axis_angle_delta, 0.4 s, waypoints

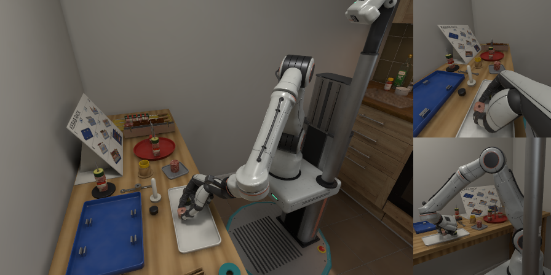R 612 122 883, 61 -7 -79, -11 -99 0, 13, tips 22 42 176, 22 89 178, 10 62 95, -14 57 85, -30 57 76. Base. Camera 768 667 1481, -36 -80 -48, -91 40 0

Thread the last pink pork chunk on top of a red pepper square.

position: 0.0 -0.5 2.6; gripper: 0.0; thumb: 0.1 1.0 -0.2; index: 0.1 -0.9 -0.3; middle: 0.0 0.0 -0.5; ring: -0.1 0.1 -0.5; little: 0.0 0.1 -0.4
base: 0.0 0.0 0.0
